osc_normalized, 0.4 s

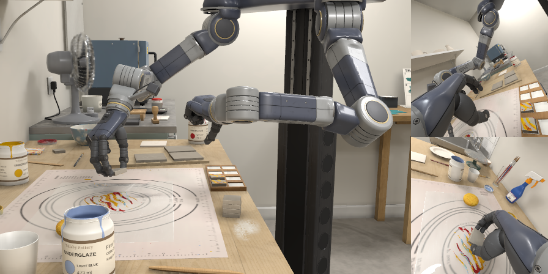R 590 -65 945, -6 18 -98, 98 19 -2, 33, tips 15 22 125, 24 71 125, 7 70 125, -9 40 59, -21 40 54. L 391 28 1026, -25 -60 -76, 20 74 -65, 48, tips 15 -15 124, 24 -78 125, 6 -79 125, -10 -40 66, -22 -39 59. Base. Camera 1186 841 1206, -69 -70 -17, -71 70 0

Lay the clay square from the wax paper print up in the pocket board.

[-0.130, 0.012, 0.191, 0.397, 0.163, -0.160, 0.62, 0.000, 0.000, 0.000, 0.000, 0.000, 0.000, 0.000, 0.000, 0.000, -0.006, 0.005, -0.008, -0.002, 0.005, -0.011, 0.150, 0.024, 0.120, -0.324, 0.238, 0.216, -0.01, 0.000, 0.000, 0.000, 0.000, 0.000, 0.000, 0.000, 0.000, 0.000, 0.000, 0.000, 0.000, 0.000, 0.000, 0.000, 0.000, 0.000, 0.000]
